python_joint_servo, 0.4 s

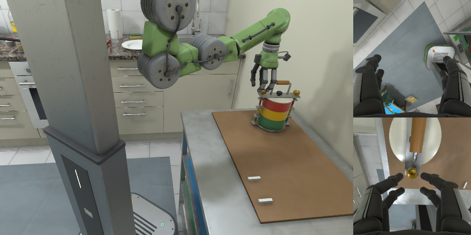R joints 28 -10 96 23 125 141 -125, 471 -400 212, 0 0 -100, -74 -68 0, 36, tips 19 -26 147, 18 26 146, -18 26 147, -18 -26 147. L joints 49 -28 88 58 73 -163 114, 325 477 195, 0 0 -100, 0 -100 0, 126, tips 18 74 147, 18 -74 147, -18 -74 147, -18 74 147. Torso joints 810. Base. Camera -460 -579 629, 70 44 -56, 55 -83 3
right.servo_j([0.480, -0.173, 1.678, 0.402, 2.188, 2.463, -2.180])
right.gripper.move(0.036)
right.move_thumb(0.019, -0.026, 0.147)
right.move_index(0.018, 0.026, 0.146)
right.move_middle(-0.018, 0.026, 0.147)
right.move_ring(-0.018, -0.026, 0.147)
left.servo_j([0.853, -0.491, 1.539, 1.008, 1.275, -2.841, 1.993])
left.gripper.move(0.126)
left.move_thumb(0.018, 0.074, 0.147)
left.move_index(0.018, -0.074, 0.147)
left.move_middle(-0.018, -0.074, 0.147)
left.move_ring(-0.018, 0.074, 0.147)
torso.move(0.810)
base.move(0.000, 0.000, 0.000)

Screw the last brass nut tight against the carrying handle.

right.servo_j([0.480, -0.199, 1.627, 0.451, 2.228, 2.409, -2.140])
right.gripper.move(0.031)
right.move_thumb(0.019, -0.023, 0.147)
right.move_index(0.018, 0.024, 0.146)
right.move_middle(-0.018, 0.023, 0.147)
right.move_ring(-0.018, -0.023, 0.147)
